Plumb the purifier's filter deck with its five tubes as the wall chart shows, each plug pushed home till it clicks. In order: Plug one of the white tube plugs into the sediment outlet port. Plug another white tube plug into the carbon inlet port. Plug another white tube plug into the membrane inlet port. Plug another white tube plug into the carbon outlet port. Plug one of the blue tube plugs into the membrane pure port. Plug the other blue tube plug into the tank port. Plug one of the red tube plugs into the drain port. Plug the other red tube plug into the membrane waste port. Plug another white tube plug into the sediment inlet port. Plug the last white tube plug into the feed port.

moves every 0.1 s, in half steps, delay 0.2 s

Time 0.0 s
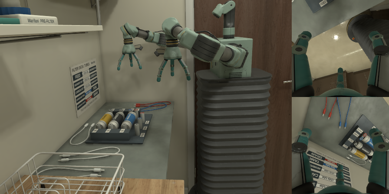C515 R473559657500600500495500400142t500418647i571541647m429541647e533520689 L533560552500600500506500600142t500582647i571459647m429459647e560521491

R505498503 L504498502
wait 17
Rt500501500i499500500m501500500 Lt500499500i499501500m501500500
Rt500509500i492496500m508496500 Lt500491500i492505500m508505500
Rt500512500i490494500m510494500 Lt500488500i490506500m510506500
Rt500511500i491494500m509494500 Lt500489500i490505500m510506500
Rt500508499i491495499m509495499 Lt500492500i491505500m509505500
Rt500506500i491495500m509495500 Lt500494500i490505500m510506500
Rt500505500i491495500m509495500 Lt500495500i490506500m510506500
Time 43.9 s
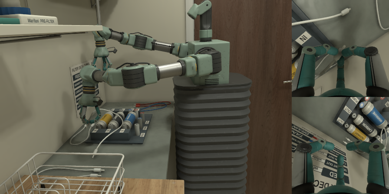C515 R433559626500600500495500400032t500475633i521512633m479512633e493520659 L426605534488598485482483403011t500512629i513494631m488494631e489546498

L520470616529482508500t500500502
L520474616532482507500m516504487
L520478616530482507500
L520480616533482506500
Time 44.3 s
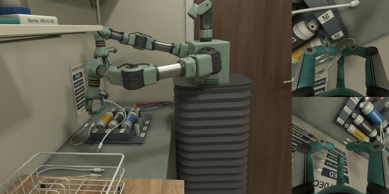C515 R433559626500600500495500400032t500475633i521512633m479512633e493520659 L429601549484599498491497400011t500513630i513494631m488494631e489547501

L520484618533482506500t500499500i484503488
L521488616533482506500
L520492618534482504500i483503488
L520496616534482504500
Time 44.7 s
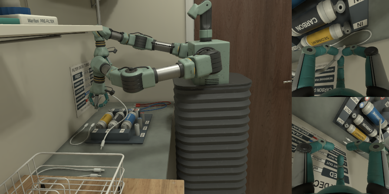C515 R433559626500600500495500400032t500475633i521512633m479512633e493520659 L432598568480597513501513401012t500513631i513494631m488494631e487551506

L520502616535482502500
L520506616536482500500m516504488
L520512616538482499500e509574561
L521518612541480499500t500492495i485507491m514507491e516586560
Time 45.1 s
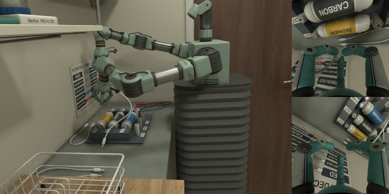C515 R433559626500600500495500400032t500475633i521512633m479512633e493520659 L434598587476593528510531405012t500513631i513494631m488494631e487559513

L520526607543480499500
L518534592541482499500t500492495
L514540574538484497500t500493496i485507489m515508489
L511544553528488498500i484507489
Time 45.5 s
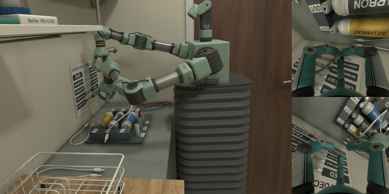C515 R433559626500600500495500400032t500475633i521512633m479512633e493520659 L437601607473584546521552417010t500511629i513495632m488494632e490574524

L508542533517492497500i484507488m516508488
L504530518509496500500
L503516508
hold
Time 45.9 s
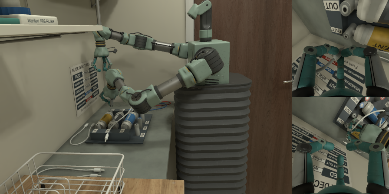C515 R433559626500600500495500400032t500475633i521512633m479512633e493520659 L439608616471577556527563427009t500510629i513495633m488494632e494584527

hold
hold
hold
hold
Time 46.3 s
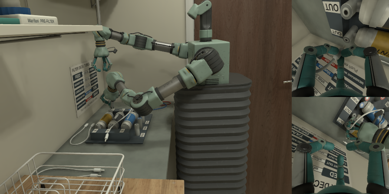C515 R433559626500600500495500400032t500475633i521512633m479512633e493520659 L439609617471577557527564428009t500510629i513495633m488494632e495585528

hold
L502498496
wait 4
L506498501502496496500
L508502502505492494500
L511508501506488492500
L513514502506486492500
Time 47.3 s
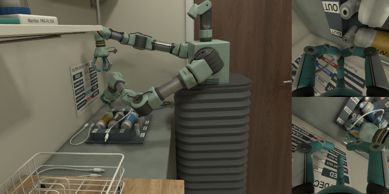C515 R433559626500600500495500400032t500475633i521512633m479512633e493520659 L439610616471577557527564428009t500510629i513495633m488494632e495585527

L511516501505490494500
L506516501
L504514500
L503514499
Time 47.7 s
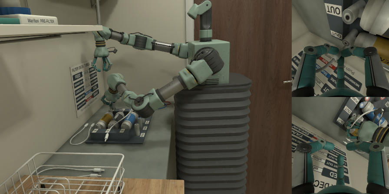C515 R433559626500600500495500400032t500475633i521512633m479512633e493520659 L440612617470576558534565432009t500510629i513495633m488494632e496588528

L503512499
L503512499
L503512499
hold
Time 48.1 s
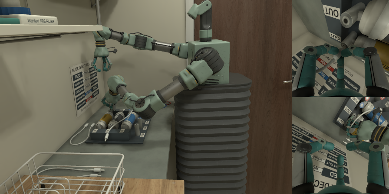C515 R433559626500600500495500400032t500475633i521512633m479512633e493520659 L440614617471576558535565433009t500510628i513495633m488494632e497589528

hold
hold
hold
hold
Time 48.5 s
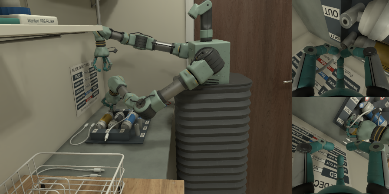C515 R434559626500600500495500400032t500475633i521512633m479512633e493520658 L440614617470575559535566433009t500509628i514495633m488493632e498590528

L501510498
L501514498
L501516498
L504518497
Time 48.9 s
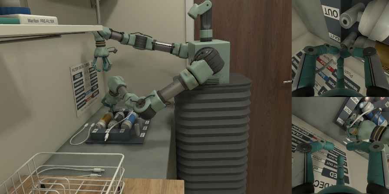C515 R433559626500600500495500400032t500475633i521512633m479512633e493520658 L440615617470575559535566433008t500508627i514495633m488493632e498590528

L504514497
L502508496t500498502m515509488
L502506496t500502504i488504492m510507492
Lt500510507i497499497m501502497
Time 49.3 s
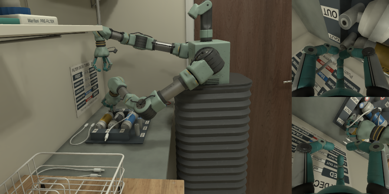C515 R434559626500600500495500400032t500475633i521512633m479512633e493520658 L440616617470575559535566433006t500505624i514496633m488493632e498591528

Lt500515508i503495500m494498500
Lt500514506i504494500m493497500
Li504493501m494496501
Lt500502501i503495501m497498501
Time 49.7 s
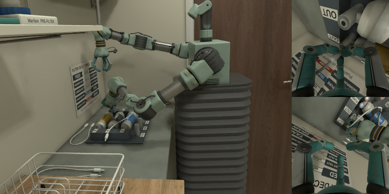C515 R433559626500600500495500400032t500475633i521512633m479512633e493520658 L440616617471576558535565433013t500514630i515495632m487492632e498591528

Li501498500m500499500
L504494500498500499500i500501500m501500500
L501486503488500494500
L501478507475500487500i499501500
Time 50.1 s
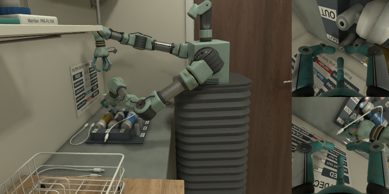C515 R433559626500600500495500400032t500475633i521512633m479512633e493520659 L440617617471576558535565433026t500521633i518489633m482489633e498591528

L499470511464500482500
L499468511463500481500
L501474507471500485500
L504482502482500491500
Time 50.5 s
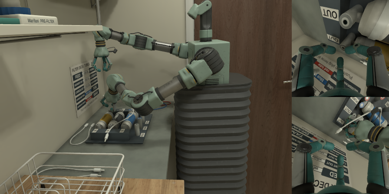C515 R433559626500600500495500400032t500475633i521512633m479512633e493520659 L440615618475583551538556427025t500520633i518490633m482489632e494584532

hold
L502494496t500496500i496502500m503502500
Lt500492500i493504500m507504500
Lt500497498i496502498m504503498
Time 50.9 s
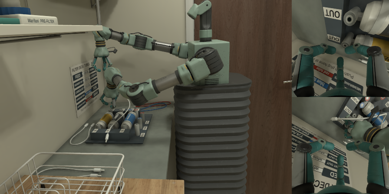C515 R433559626500600500495500400032t500475633i521512633m479512633e493520659 L440612618480590539542544420024t500520633i517490633m482489632e490575538

Lt500498500i498501500m502502500
Lt500496500i496502500m504503500
Lt500497501i497502501m503502501
Lt500498500i499501500m502501500
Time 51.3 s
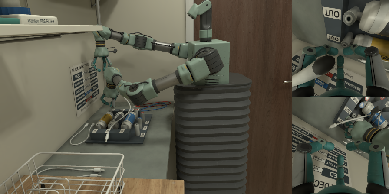C515 R433559626500600500495500400032t500475633i521512633m479512633e493520659 L440612618481590539542544420013t500515632i512493632m487493632e490574538

Lt500496497i494504496m506503496
Lt500498500i499501500m501501500
Lt500497498i495503497m505503497
Lt500501501i501499501m499499501
